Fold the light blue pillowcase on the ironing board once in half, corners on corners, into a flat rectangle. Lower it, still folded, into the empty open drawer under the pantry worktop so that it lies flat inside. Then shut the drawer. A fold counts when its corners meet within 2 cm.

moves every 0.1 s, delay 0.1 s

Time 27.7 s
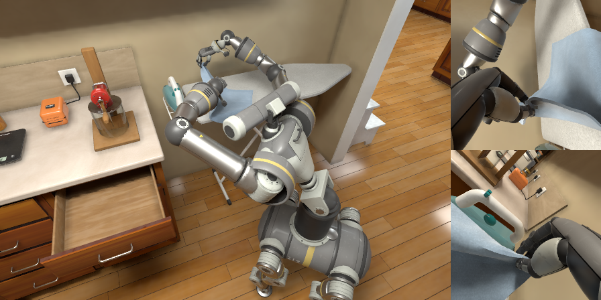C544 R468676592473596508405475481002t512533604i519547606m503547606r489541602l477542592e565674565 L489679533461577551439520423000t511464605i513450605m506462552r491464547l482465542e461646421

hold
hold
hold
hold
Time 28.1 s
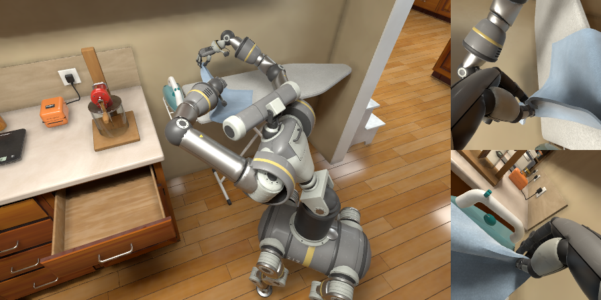C544 R468676592473596508405475481002t512533604i519547606m503547606r489541602l477542592e565674565 L489679533461577551439520423000t511464605i513450605m506462552r491464547l482465542e461646421

Le498505501
Re502497500 Le494515502
Le492524504
Le492527505
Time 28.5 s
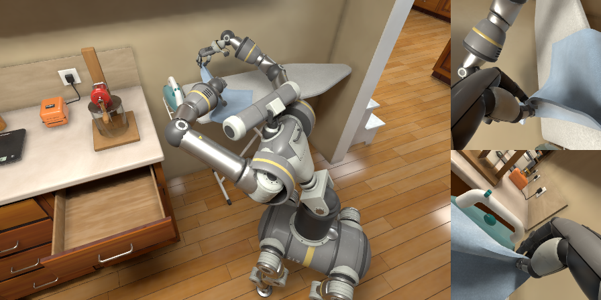C544 R468676592473596508405475481002t512533604i519547606m503547606r489541602l477542592e565673565 L489679533462577551439520423000t511464605i513450605m506462552r491464547l482465542e460649422

R500499500 L501499500e494527506
R501493502500501501500 L501492502502500499500e497517505
R503484505501502502500 L503481504504501498500
R507474508502502504500 L506470507506502496500
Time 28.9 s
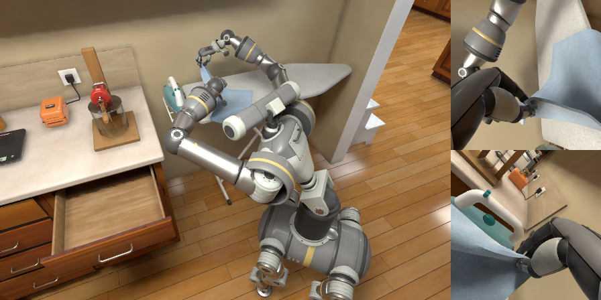C544 R468675593472596508405474481002t512533604i519547606m503547606r489541602l477542592e565673565 L489678534462577552439522424000t511464605i513450605m506462552r491464547l482465542e457659424

R509466511502503506500 L509461511508502494500
R511462514502504506500 L512456514510502493500
R513459516503504506500 L514454516511503493500e509490512
R516459517503505506500 L516454517511503492500
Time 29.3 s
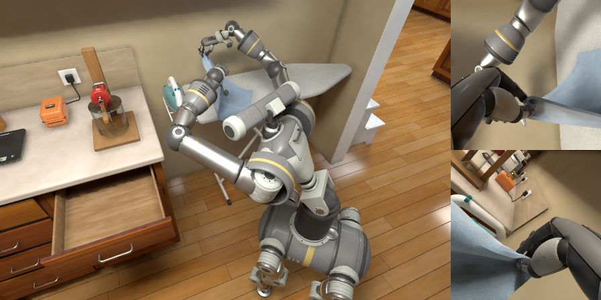C544 R472661598465593513407467485002t512533604i519547606m503547606r489541602l477542592e565669565 L493661538470573562439535429000t511464604i513450605m506462552r491464547l482465542e459657427

R518460519503505507500 L518455518511503491500e512488515
R518462521504505507500 L519458520511503491500e515478512
R519464521504505506500 L520460521511503491500e517478513
R521466520504505506500 L523462520511502491500t505476489e516498523
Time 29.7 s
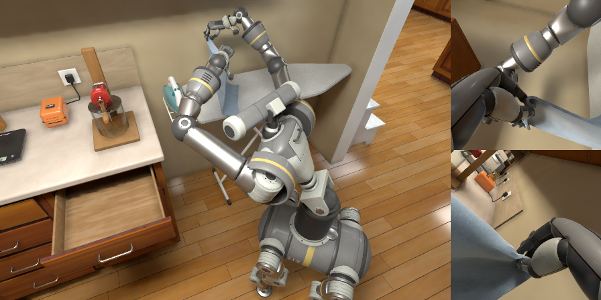C544 R479643606457588520410459490002t511533604i519547606m503548606r489541602l477542592e565663564 L501641547482565574442554439000t511464604i513450605m506462552r491464547l482465542e465650433

R523469521503506506500 L524466520511502491500t505473486i505526487e515514530
R523473521503506505500 L523471521510502492500t506469482i506530483e517518531
R521475519503505505500e494489496 L522474520510502492500t507465478i507533479e520514531
R519479517503504504500e493491496 L520478517509502493500t508462474i508536475
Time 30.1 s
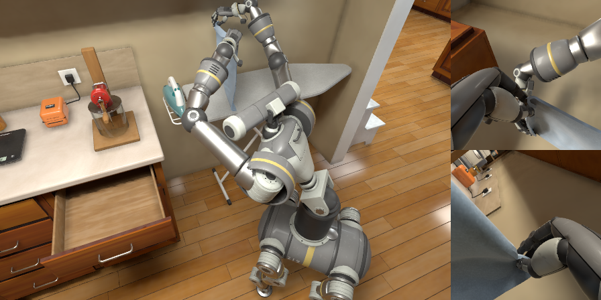C544 R489629616452583528413451495002t511533604i519547606m503548606r489541602l477542592e565657562 L512626557493554584448570451000t510463604i514450605m506462552r491464547l482465542e473652445

R515486514502503503500e495491497 L516484514507501494500t509460470i509539471
R509491508501502502500 L510491508t508464476i507535477
Lt507471483i506529484m500500499r500499499l500499499
Lt505478490i504522490
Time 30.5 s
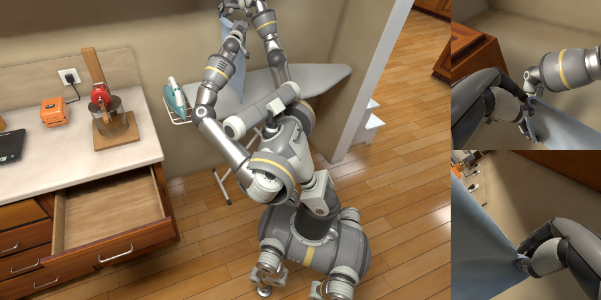C544 R496622622449580532415447497002t511533604i519547606m503548606r489541602l477542592e562653561 L519618563499546589454579458000t510462604i514450605m506462552r491464547l482465542e480654453

L499500500501501500500t505478490
Ll500500501
L500500500500500500500m500500501r500500501
hold
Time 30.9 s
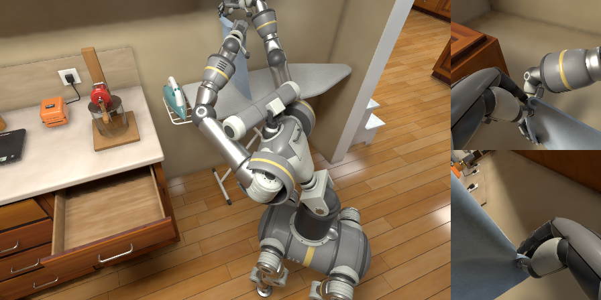C544 R496622622449580532415447497002t511533604i519547606m503548606r489541602l477542592e562653561 L519618563499545589454579460000t510463604i513449605m506462551r492463546l481464542e479654453

hold
hold
hold
hold
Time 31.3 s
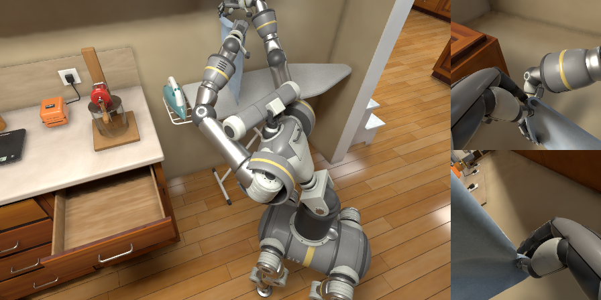C544 R495622622449580532415447497002t511533604i519547606m503548606r489541602l477542592e562653561 L519618563499545589454579459000t510463604i513449605m506462552r492463547l481464543e479654453

hold
hold
hold
hold
